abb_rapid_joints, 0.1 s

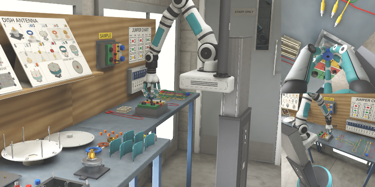R joints 7 26 128 0 26 -167, 461 -51 95, 0 0 -100, -93 36 0, 30, tips 0 -23 147, 21 -7 147, 14 19 146, -14 18 147, -22 -8 146. Torso joints 778. Base. Camera -515 1938 540, 46 -87 -19, -88 -47 0
MoveAbsJ [7.4,26.4,127.8,0.2,25.7,-166.7], vmax, fine, tool0;
g_MoveTo 29.8;
Set_thumb [0.0,-22.5,146.7];
Set_index [20.7,-6.7,146.8];
Set_middle [13.7,18.9,146.4];
Set_ring [-13.8,18.2,146.7];
Set_little [-22.5,-7.6,146.1];
Set_torso [777.7];
Set_base [0.0,0.0,0.0];

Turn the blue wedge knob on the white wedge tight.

MoveAbsJ [7.4,26.3,127.9,0.1,25.8,-166.6], vmax, fine, tool0;
g_MoveTo 13.2;
Set_thumb [0.0,-17.5,143.7];
Set_index [13.7,-4.7,142.8];
Set_middle [9.7,12.9,142.4];
Set_ring [-9.8,13.2,142.7];
Set_little [-16.5,-5.6,143.1];
Set_base [0.1,0.0,0.0];
